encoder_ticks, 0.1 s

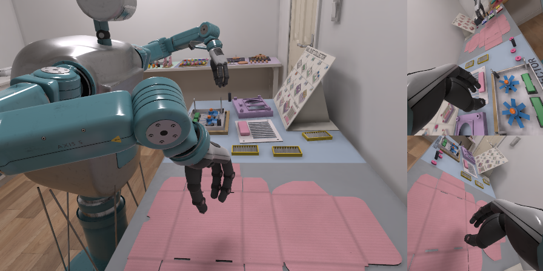R joints 93 90 -73 107 116 -67 -44, 458 -391 118, 0 0 -100, 54 84 0, 29, tips 15 25 124, 24 68 125, 7 69 125. L joints 83 90 -53 119 116 -71 -30, 431 335 167, 0 -1 -100, -51 86 -1, 26, tips 15 -26 125, 23 -67 126, 6 -68 126. Torso joints 168. Base. Camera 511 -806 418, -13 91 -39, 99 11 -6
3108,3074,1223,3270,3371,1283,1547,29,15,25,124,24,68,125,7,69,125,2998,3070,1448,3399,3367,1240,1702,26,15,-26,125,23,-67,126,6,-68,126,168,0,0,2048

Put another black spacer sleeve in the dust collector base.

3107,3074,1222,3269,3372,1283,1546,29,15,25,124,24,68,125,7,69,125,2998,3069,1449,3399,3367,1239,1703,26,15,-26,125,23,-67,126,6,-68,126,168,0,-60,2048
